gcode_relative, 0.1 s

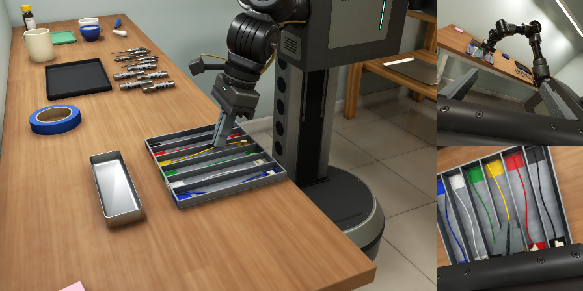R 444 -580 32, -2 -34 -94, -100 6 0, 2. L 486 44 269, -28 -96 -7, -90 24 36, 110. Camera 1100 -839 436, -80 31 -51, 38 92 -4

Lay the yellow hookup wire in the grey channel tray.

T1 G91 G1 X0.0 Y-0.3 Z-2.9 A0.0 B0.0 C0.0 S8.2
